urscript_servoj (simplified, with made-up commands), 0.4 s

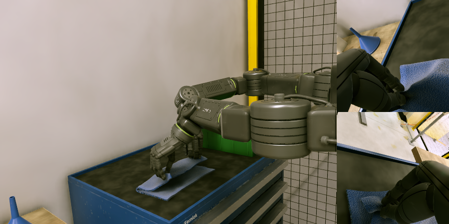R joints 97 74 -102 96 129 -74 -79, 448 -316 58, 0 2 -100, -7 100 2, 0, tips 12 30 105, 18 42 105, 4 43 106, -10 38 103, -23 40 92. L joints 89 -13 -94 63 52 -76 86, 564 -190 58, 4 -7 -100, -100 -3 -4, 0, tips 13 -30 105, 19 -44 106, 3 -42 105, -10 -38 103, -23 -40 92. Torso joints 757. Camera 565 555 371, -4 -98 -19, -100 5 -6
right: servoj([1.6856, 1.2842, -1.7805, 1.6798, 2.2440, -1.2875, -1.3828])
right: rq_move(255)
right: set_thumb([0.012, 0.030, 0.105])
right: set_index([0.018, 0.042, 0.105])
right: set_middle([0.004, 0.043, 0.106])
right: set_ring([-0.010, 0.038, 0.103])
right: set_little([-0.023, 0.040, 0.092])
left: servoj([1.5539, -0.2341, -1.6403, 1.1081, 0.9072, -1.3340, 1.5040])
left: rq_move(254)
left: set_thumb([0.013, -0.030, 0.105])
left: set_index([0.019, -0.044, 0.106])
left: set_middle([0.003, -0.042, 0.105])
left: set_ring([-0.010, -0.038, 0.103])
left: set_little([-0.023, -0.040, 0.092])
set_torso([0.757])

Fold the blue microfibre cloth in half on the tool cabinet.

right: servoj([1.6736, 1.2981, -1.7837, 1.7180, 2.2342, -1.2619, -1.3702])
right: set_thumb([0.018, 0.069, 0.082])
right: set_index([0.015, 0.019, 0.093])
right: set_middle([0.004, 0.031, 0.099])
right: set_ring([-0.010, 0.038, 0.102])
left: servoj([1.5492, -0.2302, -1.6486, 1.1286, 0.9170, -1.3812, 1.5136])
left: rq_move(255)
left: set_thumb([0.018, -0.069, 0.082])
left: set_index([0.015, -0.020, 0.094])
left: set_middle([0.004, -0.031, 0.099])
